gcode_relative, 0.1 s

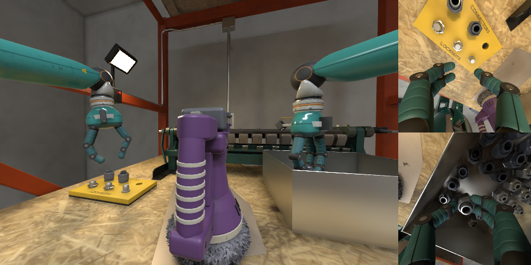R 540 -266 1002, 0 0 -100, 44 -90 0, 21, tips 0 -19 145, 12 18 146, -12 19 147. L 602 272 1027, -2 -16 -99, 49 -86 13, 35, tips 0 27 145, 12 -26 146, -12 -25 146. Base. Camera 198 1 1104, 100 1 -1, 1 -100 0

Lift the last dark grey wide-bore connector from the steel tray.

T1 G91 G1 X-2.4 Y2.7 Z24.5 A0.8 B-0.6 C2.2 S6.8
T2 G91 G1 X-7.3 Y-9.5 Z9.8 A-4.1 B3.7 C4.0 S34.7
